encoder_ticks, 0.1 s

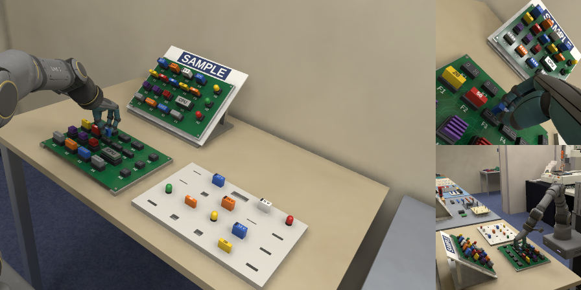R joints -31 22 0 90 -33 40 54, 538 230 44, 2 0 -100, 100 -5 2, 4, tips 12 31 105, 20 47 106, 5 47 105. Torso joints 427. Base. Camera -52 -471 581, 74 43 -52, 57 -81 14
1696,2296,2049,3073,1677,2500,2666,4,12,31,105,20,47,106,5,47,105,427,0,0,2048

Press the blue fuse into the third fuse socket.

1693,2299,2048,3074,1675,2499,2671,0,15,50,97,18,38,102,5,38,101,427,0,0,2048
